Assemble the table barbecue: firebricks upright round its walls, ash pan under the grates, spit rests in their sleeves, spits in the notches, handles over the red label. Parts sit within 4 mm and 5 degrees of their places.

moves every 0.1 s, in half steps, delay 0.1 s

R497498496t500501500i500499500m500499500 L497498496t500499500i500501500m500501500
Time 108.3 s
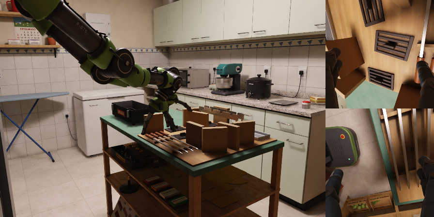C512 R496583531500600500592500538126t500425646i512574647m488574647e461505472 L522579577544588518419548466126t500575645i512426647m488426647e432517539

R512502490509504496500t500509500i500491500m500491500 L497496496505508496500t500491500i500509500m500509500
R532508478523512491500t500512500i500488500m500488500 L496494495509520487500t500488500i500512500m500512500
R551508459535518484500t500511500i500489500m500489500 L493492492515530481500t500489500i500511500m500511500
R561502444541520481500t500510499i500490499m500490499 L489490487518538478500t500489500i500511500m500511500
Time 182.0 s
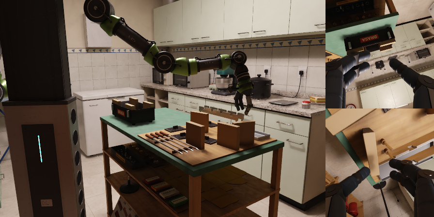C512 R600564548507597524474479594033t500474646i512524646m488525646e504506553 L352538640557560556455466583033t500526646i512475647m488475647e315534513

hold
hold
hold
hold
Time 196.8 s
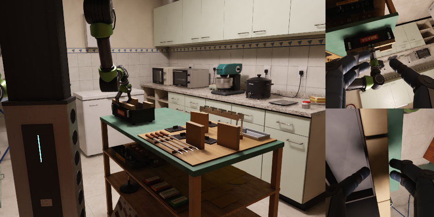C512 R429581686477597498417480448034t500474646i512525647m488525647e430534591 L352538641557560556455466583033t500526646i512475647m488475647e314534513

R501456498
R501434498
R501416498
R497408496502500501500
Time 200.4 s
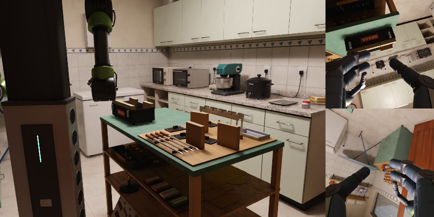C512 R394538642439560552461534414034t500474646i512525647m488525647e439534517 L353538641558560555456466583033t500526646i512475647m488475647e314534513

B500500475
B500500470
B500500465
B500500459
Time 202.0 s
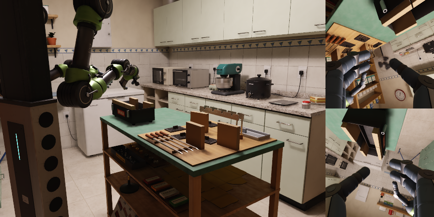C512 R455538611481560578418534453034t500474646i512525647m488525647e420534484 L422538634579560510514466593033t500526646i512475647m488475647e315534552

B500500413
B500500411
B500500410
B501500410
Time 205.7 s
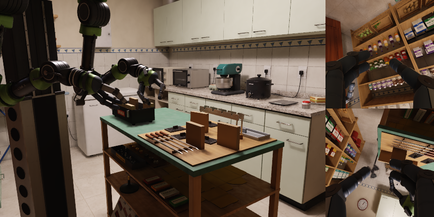C512 R465538464575560529444534575034t500474646i512525647m488525647e334534484 L495543503524569431595470504033t500526646i512475647m488475647e397537589

L637516549533464519500
L635506557530462520500
L631496564528460519500
L629488569527460521500
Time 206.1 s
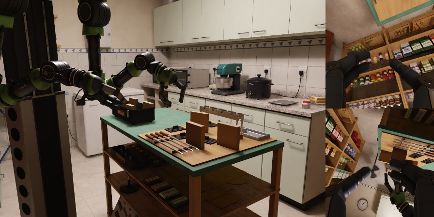C512 R466538464575560529444534575034t500474646i512525647m488525647e334534484 L517546510527582449596479517033t500526646i512475647m488475647e415541575

L624480574527458521500
L620474576525458522500
L617470579523458521500
L611466581520458522500
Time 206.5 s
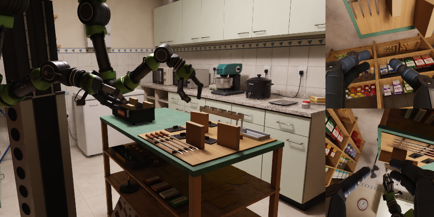C512 R466538464575560529444534575034t500474646i512525647m488525647e334534484 L537544522526591467592486536033t500526646i512475647m488475647e436540565

L607466580519460524500
L603472579520462526500
L597484573521464529500
L589512558520470531500
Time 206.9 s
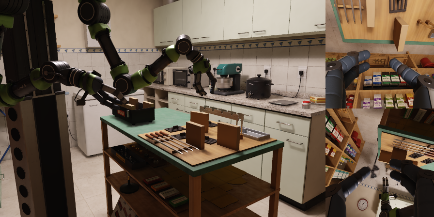C512 R466538464575560529444534575034t500474646i512525647m488525647e334533484 L554540534519596482584494554033t500526646i512475647m488475647e457533559

L583542541519478533500
L583572518514486525500
L584592503509492514500
L578608489502498501500
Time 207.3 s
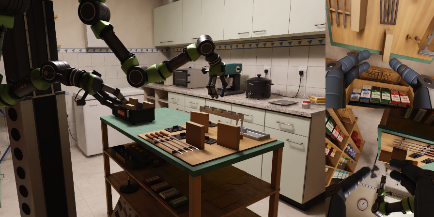C512 R466538464575560529444534575034t500474646i512525647m488525647e334533484 L568547540504600493578501563033t500526646i512475647m488475647e474523556

L567614483497502492500
L543588486
L521552491
hold
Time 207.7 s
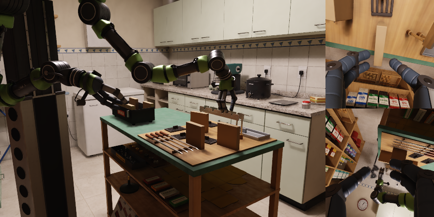C512 R466538464575560529443534575034t500474646i512525647m488525647e333533484 L579563538505600493578501563033t500526646i512475647m488475647e479518555

hold
hold
hold
hold
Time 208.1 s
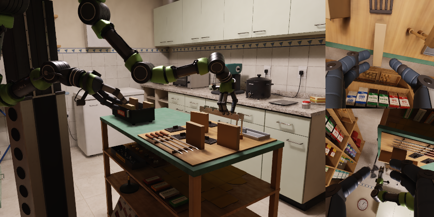C512 R466538464575560529443534575034t500474646i512525647m488525647e333533485 L579564538506599492578500563033t500526646i512475647m488475647e479518555

hold
L498498499
L499498497
hold
L499498497
hold
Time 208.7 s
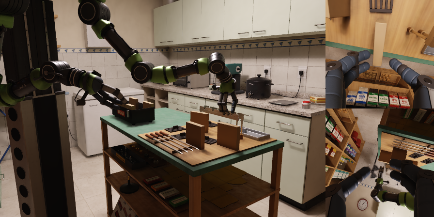C512 R466538464575560529443534575034t500474646i512525647m488525647e334533484 L579564538507599492578500563033t500526646i512475647m488475647e479518555

hold
hold
L494538499
L492574498
L490592497
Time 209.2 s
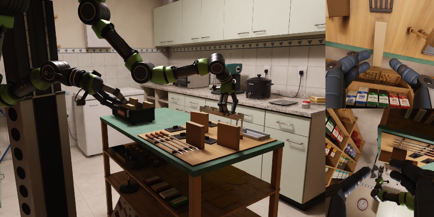C512 R466538464575560529443534575034t500474646i512525647m488525647e334533484 L579566537507599492578500563033t500526646i512475647m488475647e479518555

L495584497
L496566500
L496550500
L496530500
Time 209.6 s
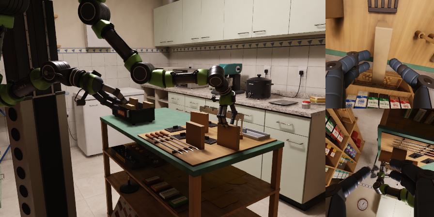C512 R466538464575560529443534575034t500474646i512525647m488525647e334533484 L579580537506599492578500563033t500526646i512475647m488475647e478519555

hold
L497504501
hold
hold
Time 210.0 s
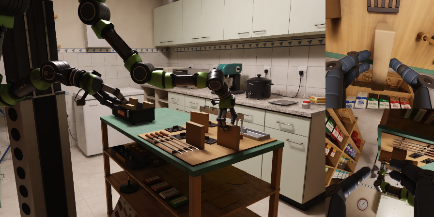C512 R466538464575560529443534575034t500474646i512525647m488525647e334533484 L578583537507599492578500563033t500526646i512475647m488475647e478519555

hold
Lt500495500i500505500m500505500
hold
Lt500495500i500505500m500505500
Lt500495500i500505500m500505500
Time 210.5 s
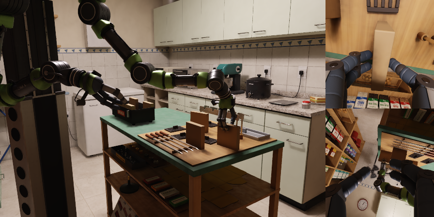C512 R466538464575560529443534575034t500474646i512525647m488525647e334533484 L579583537507599492578500563026t500522646i512479647m488479647e478519555

Lt500499500i500505500m500505500
Lt500495498i500504499m500504499
Lt500485494i500510496m500510496
Lt500477489i500516493m500516493
Lt500479491i500515494m500515494
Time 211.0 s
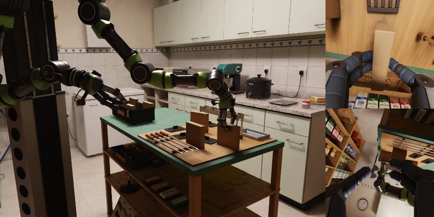C512 R466538464575560529443534575034t500474646i512525647m488525647e334533484 L579583537507599492578500563020t500519645i512482646m488482646e478519555

Lt500479491i500516494m500516494
L497488501t500478490i500517493m500517493
L497474501
L498444499
L498406499
